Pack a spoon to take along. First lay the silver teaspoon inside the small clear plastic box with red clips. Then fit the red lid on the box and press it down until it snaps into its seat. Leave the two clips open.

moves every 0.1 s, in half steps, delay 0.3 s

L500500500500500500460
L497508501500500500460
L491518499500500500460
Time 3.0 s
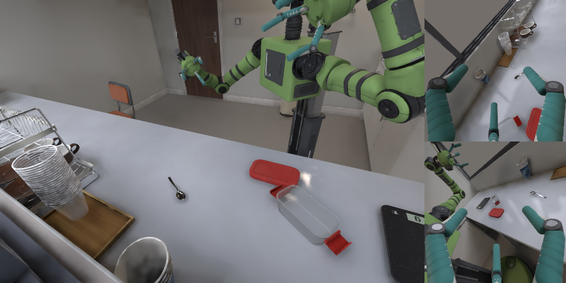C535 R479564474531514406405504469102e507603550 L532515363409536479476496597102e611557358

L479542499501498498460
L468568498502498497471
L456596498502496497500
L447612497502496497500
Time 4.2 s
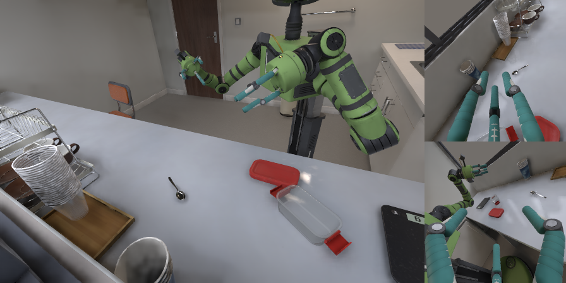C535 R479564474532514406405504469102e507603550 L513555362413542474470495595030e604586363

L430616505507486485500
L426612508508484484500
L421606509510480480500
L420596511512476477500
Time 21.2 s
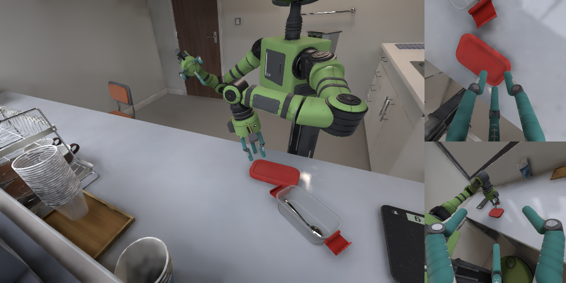C535 R479564474532514406405504469102e507603550 L528610387528595484417516447036e572563360

L499518502e497492501
L499510502502500501500e501488498
hold
hold
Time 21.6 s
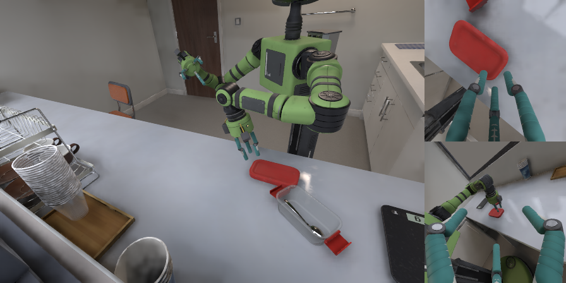C535 R479564474532514406405504469102e507603550 L526615391530594483418517446036e567562362

hold
hold
L502514501
L502530501500502500500e500498500
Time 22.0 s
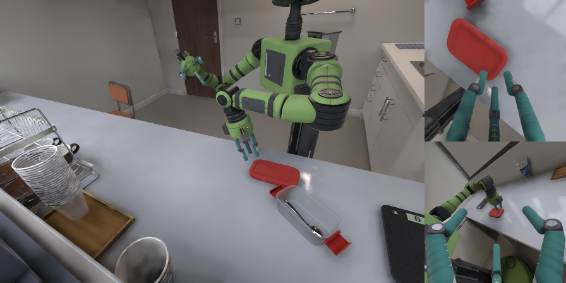C535 R479564474532514406405504469102e507603550 L526615391530594484417517446036e568561362

L503550502e500502500
L503558502
L502554501
L502544501
L500532500
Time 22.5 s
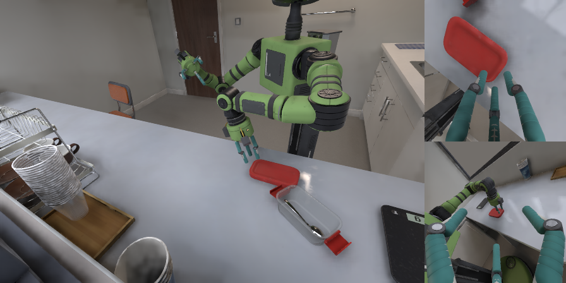C535 R479564474532514406405504469102e507603550 L527620391530594484417517447036e567561362

L500524500
hold
hold
hold
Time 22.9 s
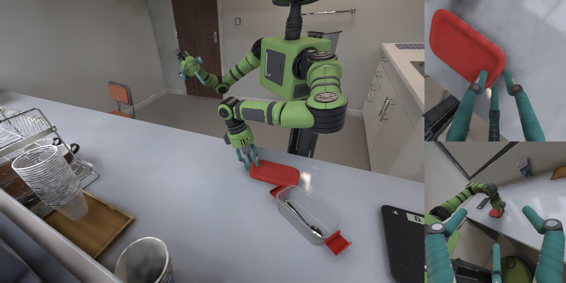C535 R479564474532514406405504469102e507603550 L527627391530594484417517447036e567564362

hold
L500502500
L500498500500502500490
L500496500500502500490
L500496500500500500490
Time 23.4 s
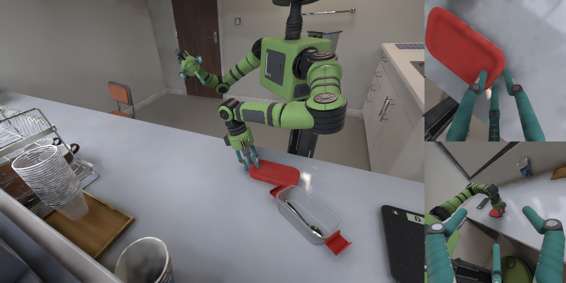C535 R479564474532514406405504469102e507603550 L527628391530594483417517447036e567564362

L500500500500500500492
hold
hold
L501500498
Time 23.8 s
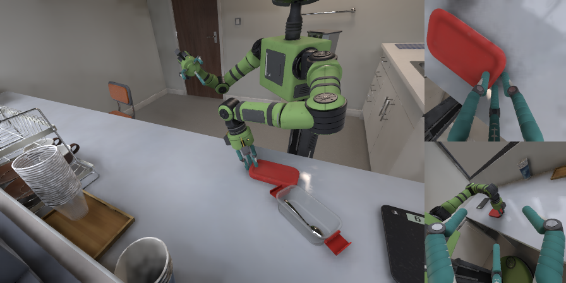C535 R479564474532514406405504469102e507603550 L527627391530594483417517447023e567564362

L501496498500500500497
L501486498
L500466500
L500446500
L500422500e502464497
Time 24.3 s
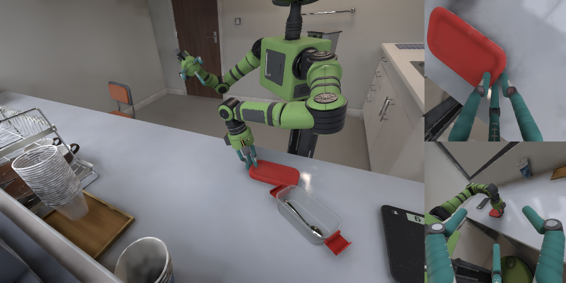C535 R479564474532514406405504469102e507603550 L527627391530594483417517447022e567563362

L502406497500502500500e503448495
L508406484497506501500e515436495
L516418467496514500500e530434491
L528446444493524503500e551448487
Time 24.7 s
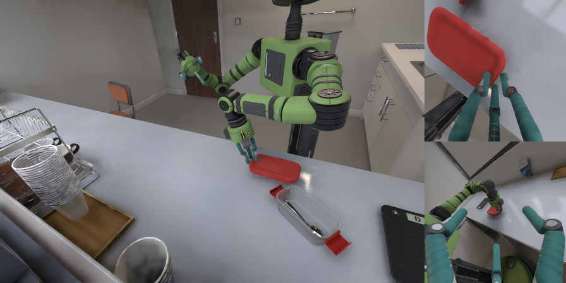C535 R479564474532514406405504469102e507603550 L527616391529594483416517448022e568559361

L538470425491532504500
L545490410490538505500
L548500402488542504500
L550504399488542504500
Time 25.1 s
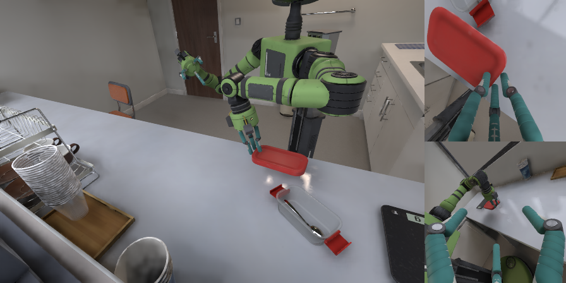C535 R479564474532514406405504469102e507603550 L531605384526594477411514457022e575550359

L549506401488542504500
L546504406488540504500
L541504417490538505500
L532502435491530504500
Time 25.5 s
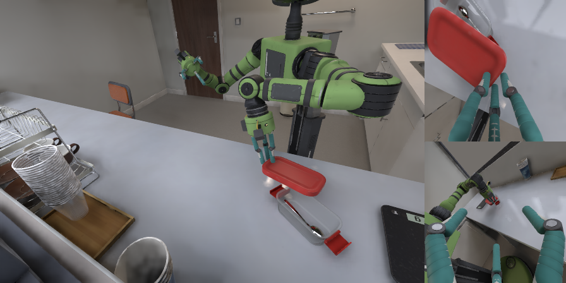C535 R479564474532514406405504469102e507603550 L539606368516593466403509478022e593552357

L522502455493520503500
L512500474
hold
L502500497498502499500
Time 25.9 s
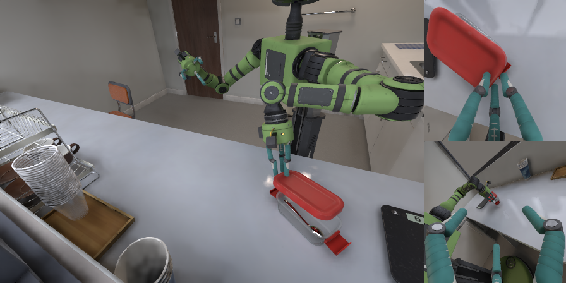C535 R479564474532514406405504469102e507603550 L544606356507591460400506496022e607556358

L500500500
hold
hold
L503512502502500501500
